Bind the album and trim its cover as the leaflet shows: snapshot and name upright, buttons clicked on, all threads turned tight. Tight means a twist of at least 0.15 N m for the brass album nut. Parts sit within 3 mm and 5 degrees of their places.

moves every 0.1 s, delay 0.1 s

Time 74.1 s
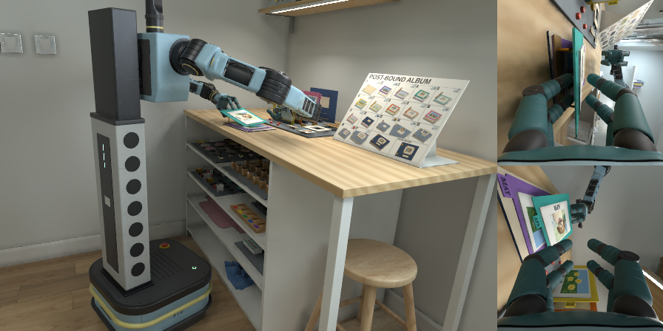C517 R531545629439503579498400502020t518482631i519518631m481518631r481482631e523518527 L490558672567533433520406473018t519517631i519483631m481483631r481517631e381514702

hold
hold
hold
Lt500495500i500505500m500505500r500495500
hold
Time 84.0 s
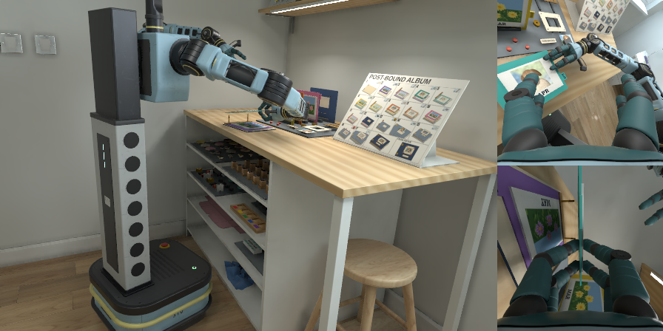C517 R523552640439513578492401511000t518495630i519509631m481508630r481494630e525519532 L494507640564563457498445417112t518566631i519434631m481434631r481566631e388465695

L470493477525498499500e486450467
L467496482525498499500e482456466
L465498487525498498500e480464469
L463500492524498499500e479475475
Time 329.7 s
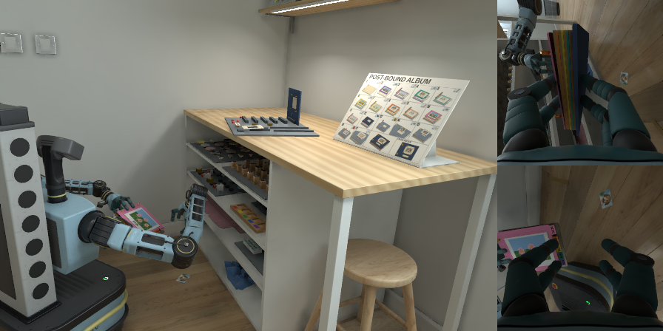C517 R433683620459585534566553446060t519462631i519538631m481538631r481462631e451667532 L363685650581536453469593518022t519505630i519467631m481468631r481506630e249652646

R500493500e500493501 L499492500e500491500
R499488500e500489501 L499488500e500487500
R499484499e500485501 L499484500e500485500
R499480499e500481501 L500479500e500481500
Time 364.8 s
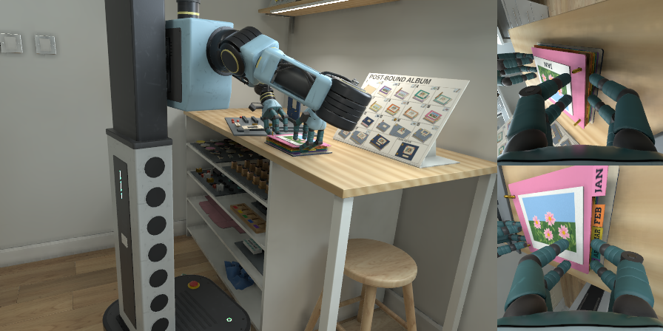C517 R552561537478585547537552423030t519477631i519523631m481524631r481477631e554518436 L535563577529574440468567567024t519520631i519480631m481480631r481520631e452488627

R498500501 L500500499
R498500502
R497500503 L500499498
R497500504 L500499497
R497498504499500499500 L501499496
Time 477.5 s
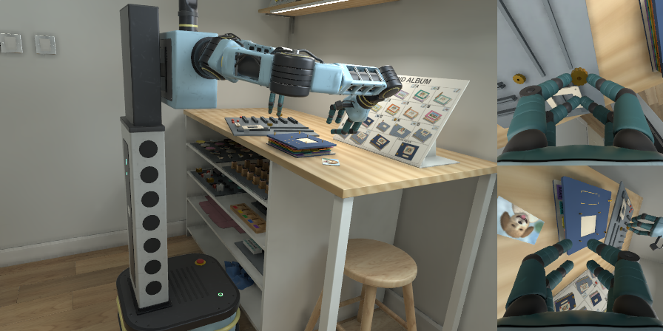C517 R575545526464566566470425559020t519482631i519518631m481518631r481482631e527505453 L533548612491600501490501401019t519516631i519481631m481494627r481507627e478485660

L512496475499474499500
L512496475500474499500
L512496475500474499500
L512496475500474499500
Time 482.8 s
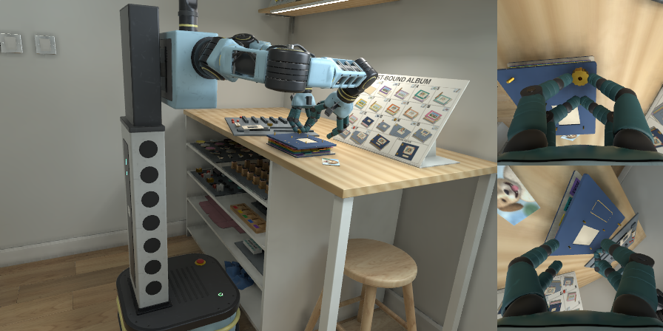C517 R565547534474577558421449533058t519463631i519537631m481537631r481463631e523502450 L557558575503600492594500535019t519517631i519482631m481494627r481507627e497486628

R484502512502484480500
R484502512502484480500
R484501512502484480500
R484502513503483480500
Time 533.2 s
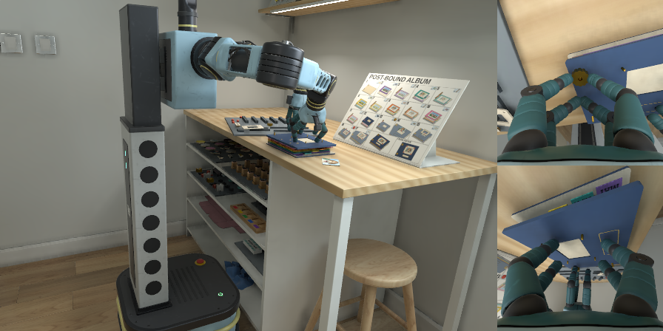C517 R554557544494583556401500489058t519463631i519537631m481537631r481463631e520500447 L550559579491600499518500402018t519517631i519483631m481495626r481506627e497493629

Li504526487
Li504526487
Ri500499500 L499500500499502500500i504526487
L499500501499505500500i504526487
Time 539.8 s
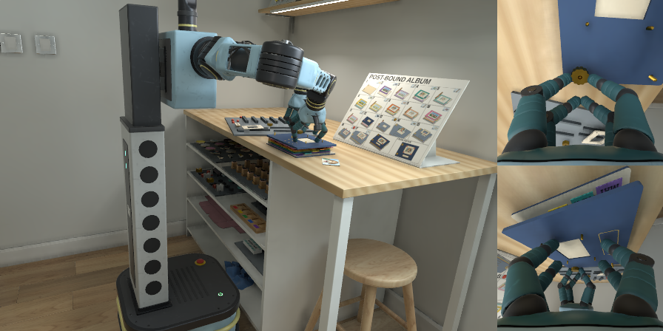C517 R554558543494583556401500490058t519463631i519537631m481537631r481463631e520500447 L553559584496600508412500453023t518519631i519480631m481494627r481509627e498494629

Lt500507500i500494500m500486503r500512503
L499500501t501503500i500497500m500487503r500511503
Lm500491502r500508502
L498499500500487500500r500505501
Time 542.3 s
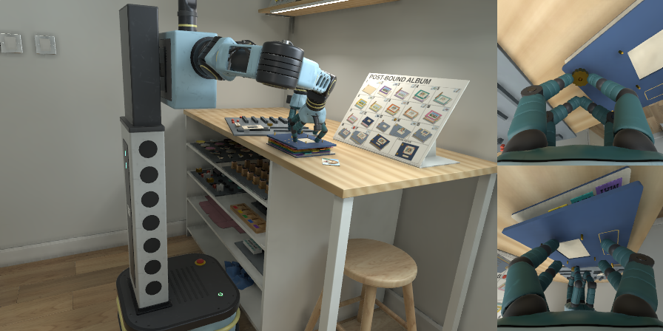C517 R554558543494583556401500490058t519463631i519537631m481537631r481463631e520500447 L550559581491600502477500403017t519517630i519483630m481495626r481505626e497493629

Ri500501501 L500499502500506500500t500477490i500533482m500518489r500482489
L500499503500510500500t500478490i500532483m500518490r500482490
L500499503500513500500i500531483m500517490r500483490
L500499503500514500500t499479491i500530485m500516491r500484491
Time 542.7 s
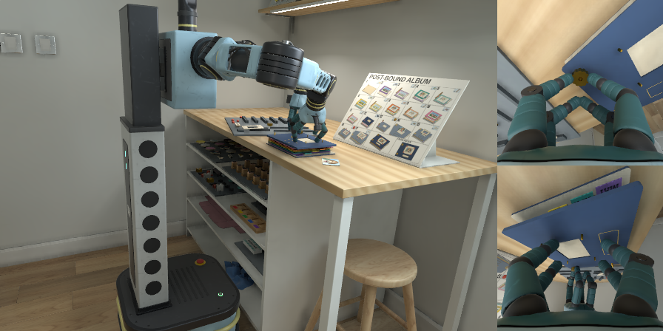C517 R554557543494583556401500490058t519463631i519537631m481537631r481463631e520500447 L551559581491600502471500404018t519517630i519483630m481495626r481505626e497493629

L500499503500514500500
L500499503500514500500t499480491i500529485m500515491r500485491
Ri500501501 L500500503500515500500t499480492m500515492r500485492
L500500502500512500500i500528486m500514492
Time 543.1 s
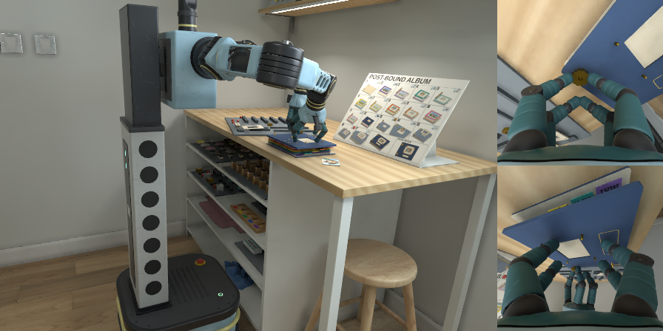C517 R554557543494583556401500490058t519463631i519537631m481537631r481463631e520500447 L551559582492600504457500410018t520517630i519483631m481495626r481505626e497493629

L500499502500508499500
Lt499481492r500486492
Li501527487m500513493r500487493
hold
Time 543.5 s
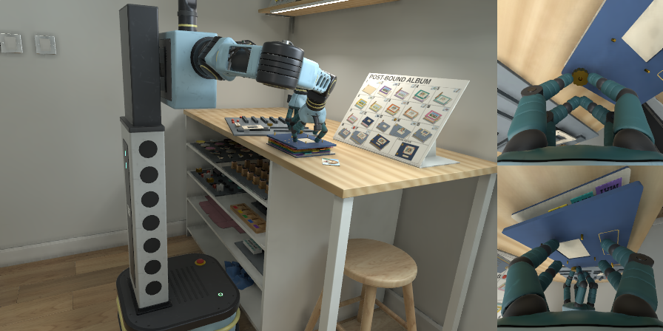C517 R554557543494583556401500490058t519463631i519537631m481537631r481463631e520500447 L551559582492600505450500414018t520517631i519483631m481495627r481505627e497493629

L499500501500501500500t499481493i501527487
Li501527487
hold
L500500501500503500500t499482493i501526488m500512494r500488494
L500500501500507500500
L500500502500511500500t498483493i501525488m500511494r500489494
L500500502500514500500i501524489
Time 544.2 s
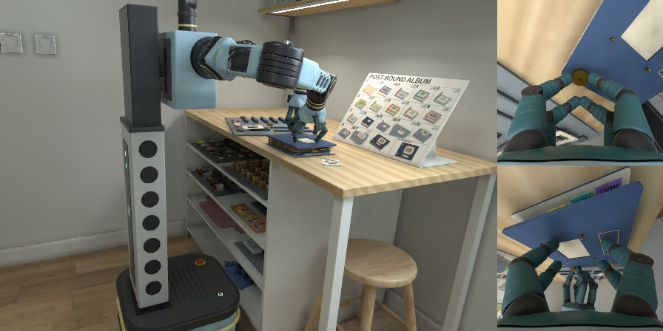C517 R554557543494583556401500490058t519463631i519537631m481537631r481463631e520500447 L551559582493600505445500417019t520518631i519483631m481494627r481506627e497493629

L501500502500515500500i501524489m500510495r500490495
L502499501499515500500t500485494i501524489
Ri500502501 L502499501499515500500i501524489
L502499501499515500500
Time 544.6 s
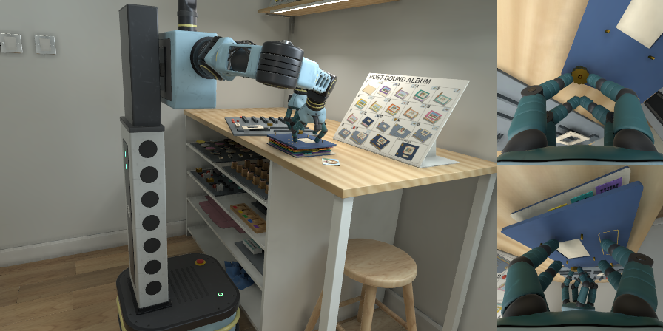C517 R554557544494583555401500490058t519463631i519537631m481537631r481463631e520500447 L551559583493600506432500426018t519517630i519483631m481494627r481506627e497493629

L502500500500512500500
L501500500500508500500
hold
hold
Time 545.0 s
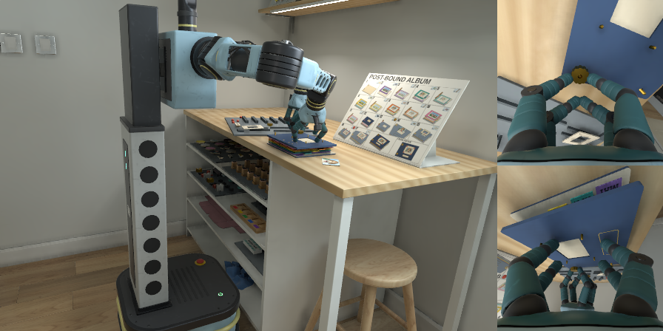C517 R554557543494583555401500490058t519463631i519537631m481537631r481463631e520500447 L552559584494600507425500434018t519517630i519483631m481494627r481506627e497493629

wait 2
Ri500503500 Lt500492497i501513495m500505497r500495497
Lt500501500i500499500m500501500r500501500
Lt500503500i500497500m500498500r500502500
Lt500504500i500496500m500496500r500504500
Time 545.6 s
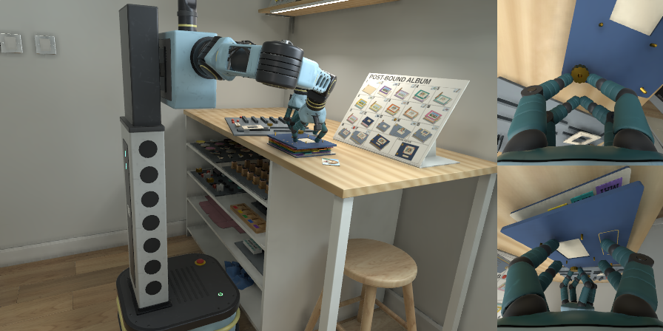C517 R554557544494583555401500490058t519463631i519537631m481537631r481463631e520500447 L552559584494600507425500434020t519518631i519481631m481494627r481507627e497493629

Lt500507500i500494500m500489502r500510502
Li500494500m500487503r500513503
L499499500t500503500i500497500m500488503r500512503
Ri500503501 Lm500491502r500508502
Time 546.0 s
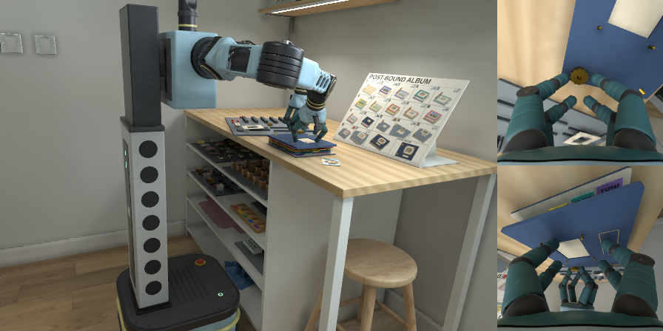C517 R554558543494583556401500490058t519463631i519537631m481537631r481463631e520500447 L552559583494600507425500434032t519524631i519476631m481485629r481515629e498493629

Lr500505501
hold
Rt500499500 L499496500r500502500
L499490500
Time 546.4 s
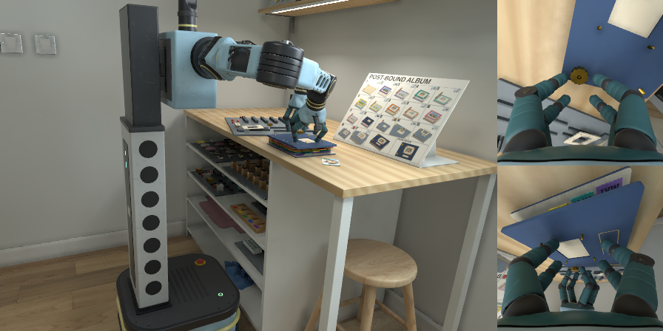C517 R554558543494583556401500490058t519463631i519537631m481537631r481463631e520500447 L552559583494600507425500434034t519525631i519475631m481477631r481523631e498493629

L498485499500489500500m500499500
L497482497500468500500
L496480494500450500500
L495479492500438500500
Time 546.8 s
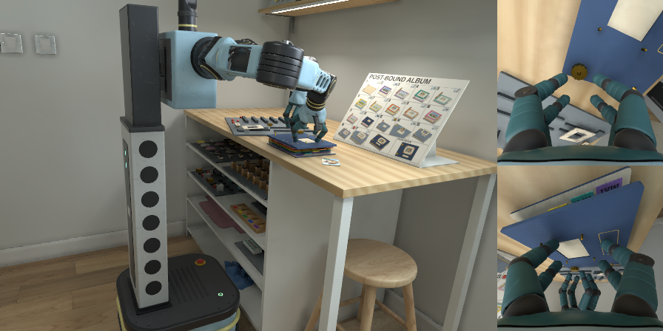C517 R554558543494583556401500490058t518463631i519537631m481537631r481463631e520500447 L552555583493600506433500426034t519525631i519475631m481476631r481524631e497491629

L496482491501434500500
L498488491501432500500
L500494491501431500500
L502498491500431500500
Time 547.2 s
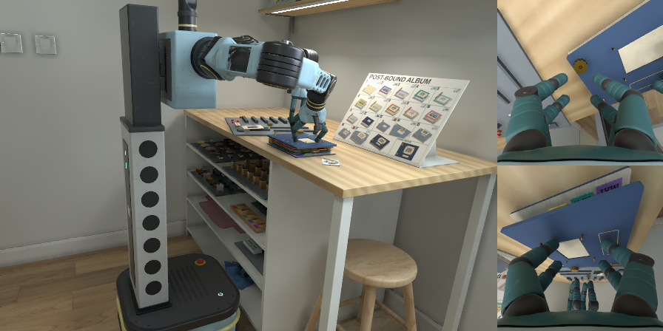C517 R554558543494583556401500490058t518463631i519537631m481537631r481463631e520500447 L550550580491600500496500400034t519525631i519475631m481476631r481524631e497488629

L503500491500431500500e500494498
L505500492500431500500e499494499
L506499493500431500500e500492497
Ri500504502 L508499495500432500500e499492498
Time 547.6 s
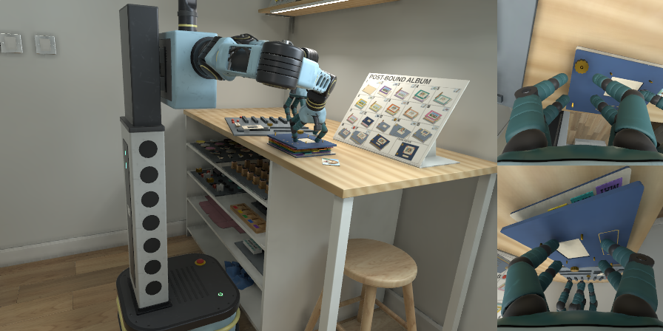C517 R554558543494583556401500490058t518463631i519537631m481537631r481463631e520500447 L552549577494600495566500425034t519525631i519475631m481476631r481524631e497487629

L508500497500432500500
L509500499500431500500
Ri500504501 L508500500500442500500
L505500500500463500500
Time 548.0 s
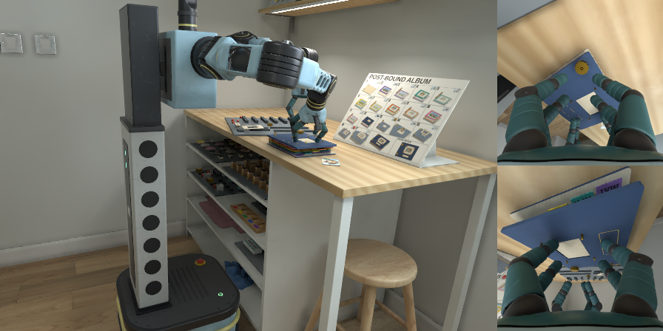C517 R554557543494583555401499490058t518463631i519537632m481537631r481463631e520500447 L555549575500600492600500501034t519525631i519475631m481476631r481524631e496484628

L502499500500482500500
hold
Rt501500500
Ri500504500
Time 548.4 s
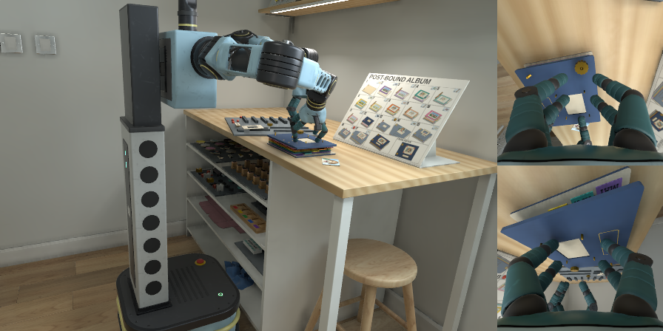C517 R554557543494583555401499490058t518463631i519537632m481537631r481463631e520500447 L556549575502600492597500524034t519525631i519475631m481476631r481524631e496483627

hold
L497500507t500501500m500499500r500501500
L493501519
Rt500500501 L487501535
L482502550
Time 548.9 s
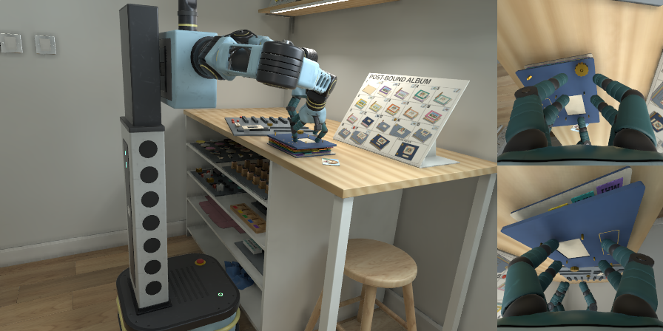C517 R554557544494583556401500490058t519463631i519537631m481537631r481463631e520500447 L555549578502600492597500524034t519526631i519475631m481475631r481525631e495482632

L478502561
L476502566
L475502569
L475503570
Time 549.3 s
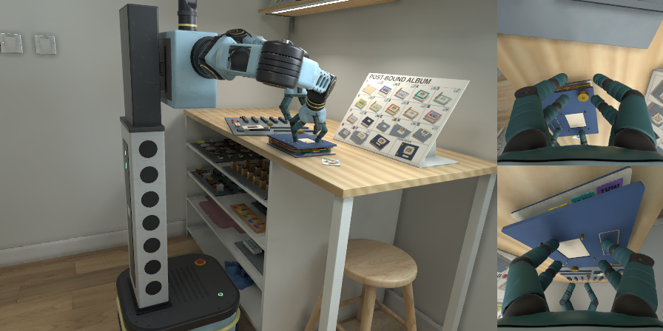C517 R554557543495583556401500490058t519463632i519537631m481537631r481463631e520500447 L550550594502600492597500524035t519526631i519475631m481475631r481525631e489481645

L475503570e461499543
Rt500500499 L475503570e460500539
L475503570e459501535
L475502570
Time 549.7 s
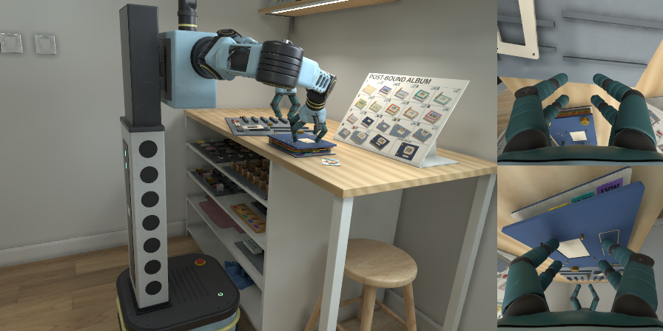C517 R554557544494583556401500490058t519463631i519537631m481537631r481463631e520500447 L541551619502600491597500524035t519526631i519475631m481475631r481525631e473481663

L475506568
Ri500503501 L477511563
L481518550
Rt500501501 L488525531
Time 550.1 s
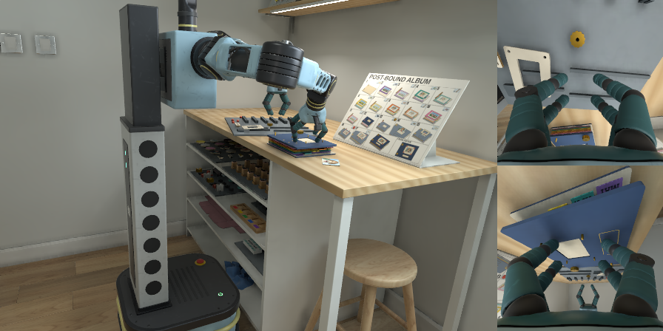C517 R554558544494583556401500490058t519463631i519537631m481537631r481463631e520500447 L535553638502600491597500524035t519526631i519475631m481475631r481525631e464482670

L494524515
hold
L499508501
hold
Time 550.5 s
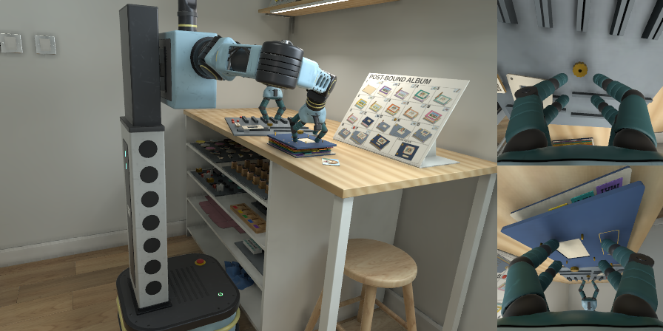C517 R554557544494583555401500490058t519463631i519537631m481537631r481463631e520500447 L532560646502600492597500524035t519526631i519475631m481475631r481525631e460486672

hold
hold
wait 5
L500506499
L500512499
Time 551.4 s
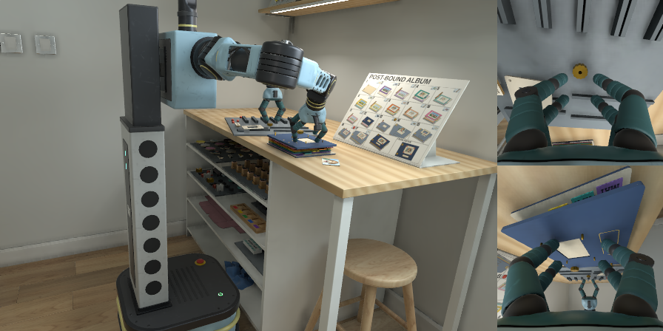C517 R554557544494583555401500490058t519463631i519537631m481537631r481463631e520500447 L532560646502600492597500524035t519526631i519475631m481475631r481525631e460486672

L499516499
Rt500500499 L499515499499500499500
L499511499
hold
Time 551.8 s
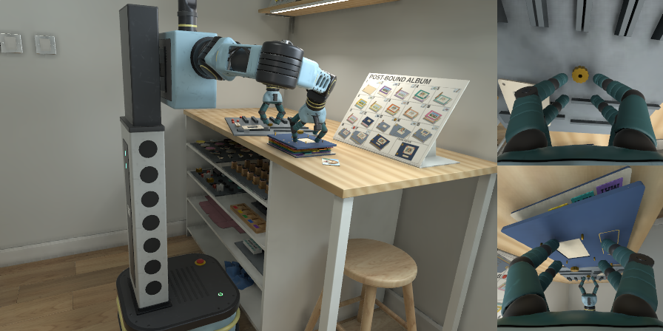C517 R554557544494583555401500490058t519463631i519537631m481537631r481463631e520500447 L532565646502600492597500524035t519526631i519475631m481475631r481525631e461488672

hold
hold
Rt500500501 L500500500
hold
Lt500495500i500506500m500505500r500495500
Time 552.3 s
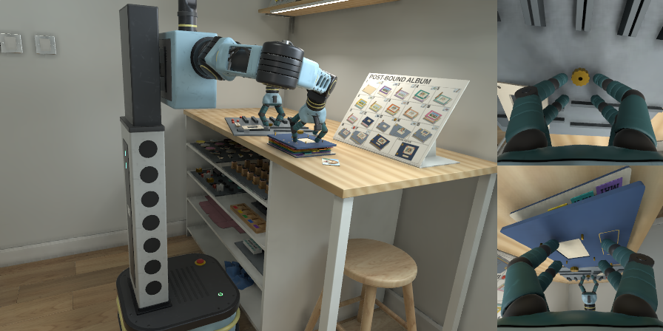C517 R554558544494583555401499490058t518463631i519537631m481537631r481463631e520500447 L532566646502600491597500524035t519526631i519475631m481475631r481525631e461489672

Lt500489500i500511500m500511500r500489500
Lt500492500i500508500m500508500r500492500
Lt500498500i500506499m500505499r500495499
Lt500496498i500510496m500508497r500492497
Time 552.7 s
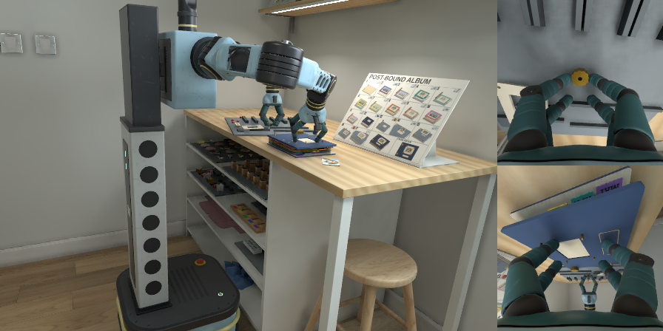C517 R554557544494583555401500490058t518463631i519537631m481537631r481463631e520500447 L532566646502600491597500524021t519519631i519481632m481483631r481517631e461489672

Lt500492497i500515494m500511495r500489495
L499497500i500513495
L499486500t500490497i500514495m500508497r500492497
Ri500502501 L500473497m500504499r500496499e497486499
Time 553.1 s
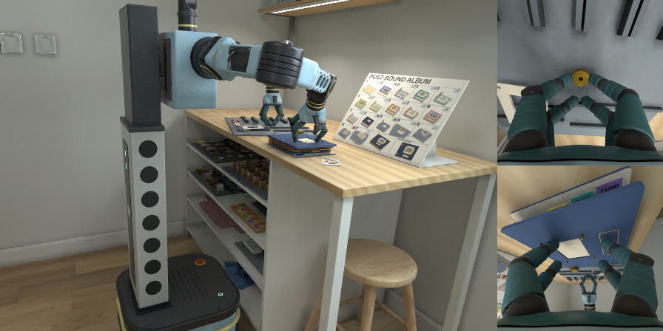C517 R554557544494583555401500490058t518463631i519537631m481537631r481463631e520500447 L532566646502600491597500524020t519519630i519483631m481493626r481507626e461488672

L500464482
L500461464
L500468446
L500478435
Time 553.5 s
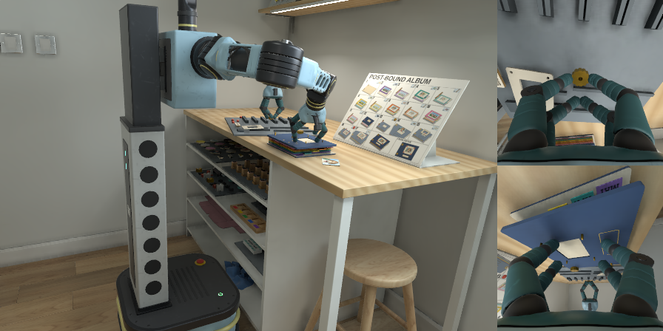C517 R554557544494583555401500490058t518463631i519537631m481537631r481463631e520500447 L532555639503600491597499524019t519518630i519483631m481493627r481507627e462482671

L500486428
L500489425
L500490424500500500500
L499491424e535487466
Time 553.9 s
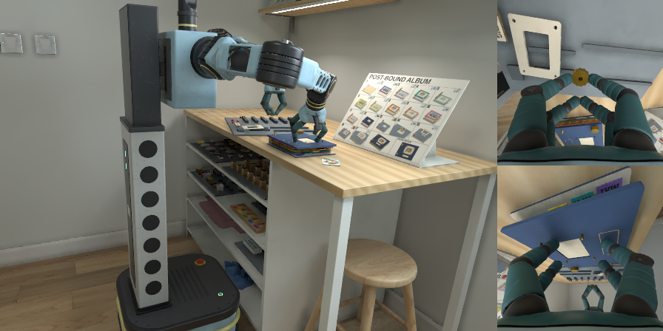C517 R554557544494583555401500490058t518463631i519537631m481537631r481463631e520500447 L532550617502600492597500524019t519518630i519483631m481493627r481507627e472479663

L499491424
L499491424
L500491424
L500491424
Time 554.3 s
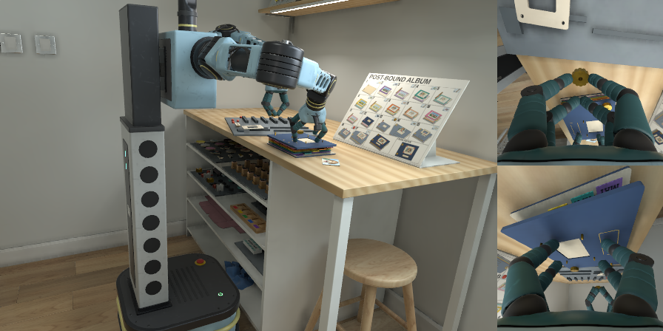C517 R554557544494583555401500490058t518463631i519537631m481537631r481463631e520500447 L532547593502600492597499524019t519518630i519483631m481493627r481507627e483475650

L500492425
Rt501500499 L500496430
L499506448
L499516468
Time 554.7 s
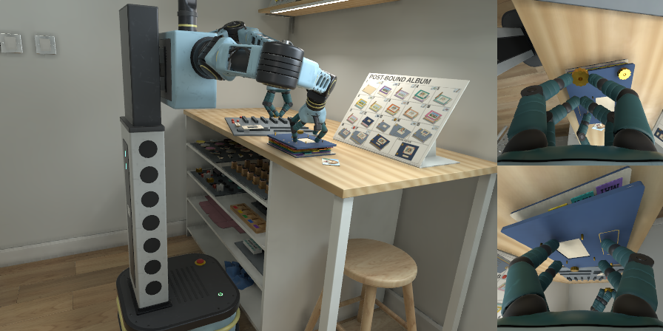C517 R554557544494583556401500490058t519463631i519537631m481537631r481463631e520500447 L532545569502600492597500524019t519518630i519483631m481493627r481507627e491474635

L499516485
hold
Rt500500501
Ri500502500
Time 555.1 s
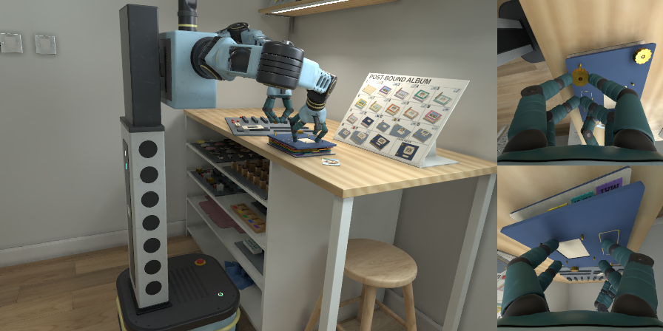C517 R554558544494583556401499490058t519463630i519537631m481537631r481463631e520500447 L532549564502600492597500524019t519518630i519483631m481493627r481507627e493476632

hold
hold
hold
Rt499500501
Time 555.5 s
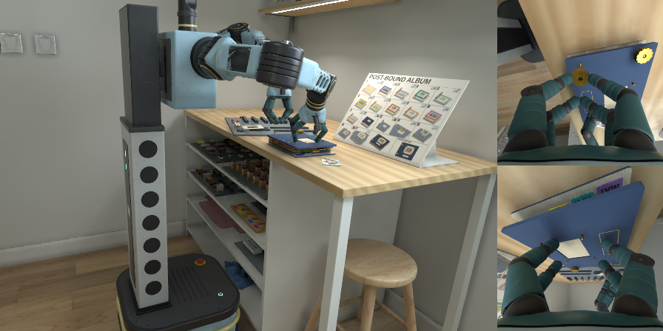C517 R554558544495583556400500490058t519463631i519537631m481537631r481463631e520500447 L532549563502600491597500524019t519518630i519483631m481493627r481507627e493476632

Ri500502501 L500500501
hold
hold
L499500501
Rt501500500
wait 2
L499506500
Rt501499499 L499512500
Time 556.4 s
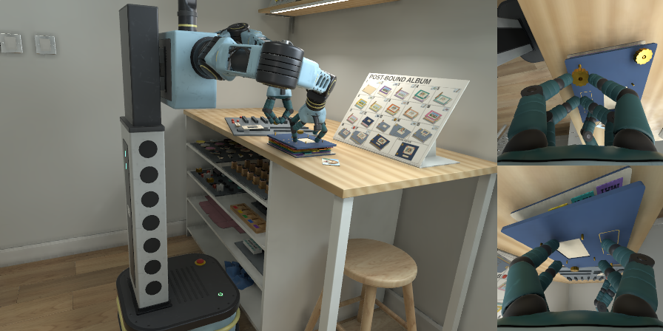C517 R554557544494583556401500490058t518463632i519537631m481537631r481463631e520500447 L532550564503600491597500524019t519518630i519483631m481493627r481507627e493476632

L499518500500500501500
L499519500
L499516500
L498513500
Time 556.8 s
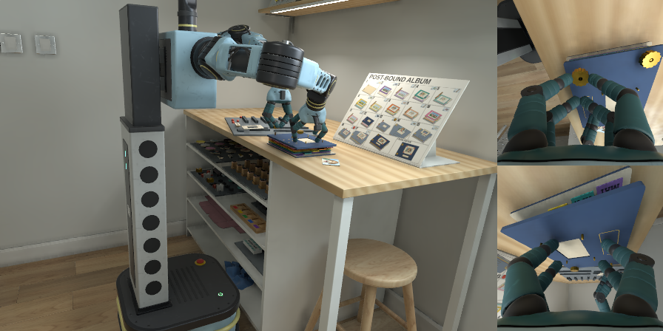C517 R554558544494583556401500490058t519463631i519537631m481537631r481463631e520500447 L532555564502600491597501524019t519518630i519483631m481493627r481507627e494479632

L499510500
Rt500500501 L499508500
L499506500
Ri500501501
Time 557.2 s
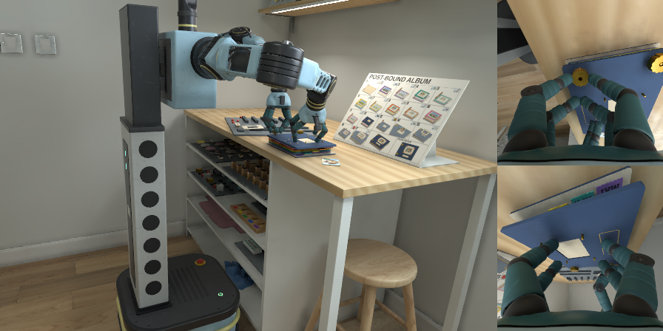C517 R554558544494583556401500490059t519463631i519537631m481537631r481463631e520500447 L532558564502600491597501524019t519518630i519483631m481493627r481507627e495480631

L499501501
hold
hold
L496500501500523500500i500513496m500502500r500499500
L492500501500546500500t500492497i500512496m500501500
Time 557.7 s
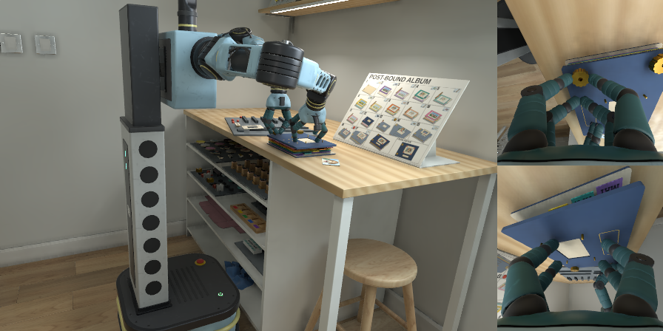C517 R554557543494583556400500490058t519463631i519537631m481537631r481463631e520500447 L532559564502600491597500524019t519518630i519483631m481493627r481507627e495480631

L490500502500564500500t500493498m500500501r500499500
L489500503500571500500i500511496m500499500r500501500e501511504
L489500506499574500500t500494498i500510497m500499500e501509503
L491500508499575500500m500499500
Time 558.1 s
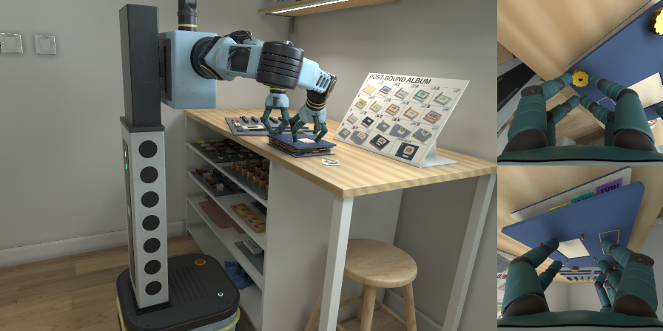C517 R554557543494583556400500490058t519463631i519537631m481537631r481463631e520500447 L529559564496600493591500458020t519518630i519482631m481492628r481508627e495484633

Rt500501500 L492500509499576500500i500509497
L494500510499576500500t500493498i500511497
L496500511500576500500t500492497i500512496m500502499r500498499
L499500512500575500500
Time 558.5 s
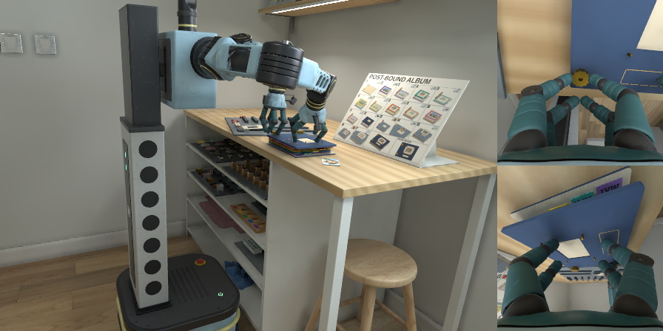C517 R554557543494583556400500490058t519463631i519537631m481537631r481463631e520500447 L526559567492600497529500404020t519518630i519483631m481492628r481508627e495487634

Ri500500501 L501500512500575500500i500513496
L503500511500575500500
L505500510500575500500t500491497i500513495m500502499
L507500508500575500500
